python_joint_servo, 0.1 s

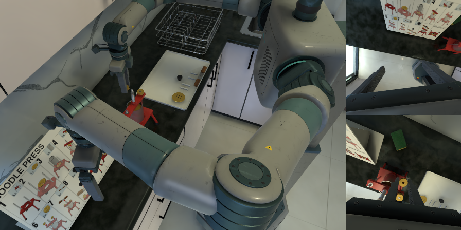R joints 89 21 -93 89 -91 86 -105, 641 -60 1080, -1 0 -100, -11 -99 0, 28. L joints 124 55 -122 96 -72 86 -145, 600 413 1230, 0 0 -100, 0 -100 0, 128. Torso joints 855. Camera 397 749 1891, 3 -64 -77, -100 -6 0
right.servo_j([1.555, 0.365, -1.626, 1.557, -1.582, 1.508, -1.837])
right.gripper.move(0.028)
left.servo_j([2.171, 0.968, -2.125, 1.678, -1.254, 1.496, -2.537])
left.gripper.move(0.128)
torso.move(0.855)

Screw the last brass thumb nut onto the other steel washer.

right.servo_j([1.588, 0.228, -1.601, 1.418, -1.553, 1.541, -2.311])
right.gripper.move(0.024)
left.servo_j([2.172, 0.969, -2.125, 1.679, -1.253, 1.496, -2.536])
